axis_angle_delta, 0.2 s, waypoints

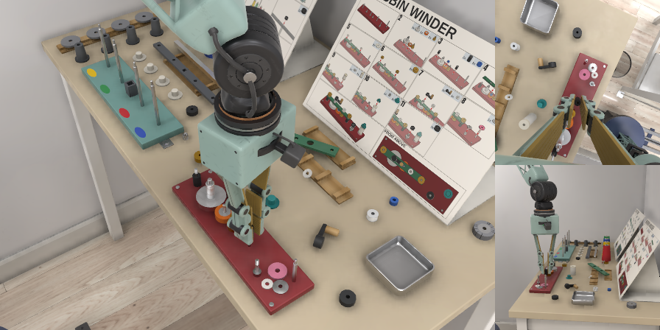R 671 -374 889, 0 0 -100, -97 -26 0, 15. Camera 358 -846 1602, 39 59 -71, 83 -56 -1

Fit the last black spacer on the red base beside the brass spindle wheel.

position: 0.0 0.0 -1.2; gripper: 0.8
